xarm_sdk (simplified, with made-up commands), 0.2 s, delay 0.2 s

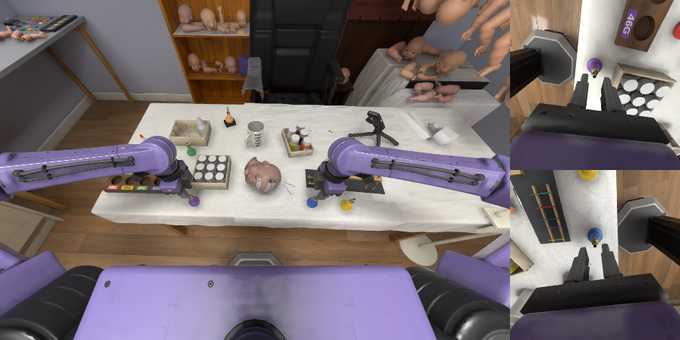R 364 -225 114, 0 0 -100, -100 1 0, 26. L 370 239 112, 0 0 -100, 100 0 0, 26. Base. Head 0 58. Camera 119 0 651, 53 0 -85, 0 -100 0
right.set_servo_cartesian([363.9, -224.7, 113.8, -180.0, -0.1, -90.4])
right.set_gripper_position(238)
left.set_servo_cartesian([369.8, 239.4, 112.2, 179.9, 0.0, 89.8])
left.set_gripper_position(238)
base.move(0.0, 0.0, 0.0)
head.move(0.0, 58.1)

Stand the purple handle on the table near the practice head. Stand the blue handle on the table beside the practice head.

right.set_servo_cartesian([363.7, -224.8, 83.8, -180.0, -0.1, -90.5])
left.set_servo_cartesian([368.6, 239.3, 82.8, 179.9, 0.0, 89.8])
base.move(0.1, 0.0, 0.0)
head.move(-0.1, 57.9)
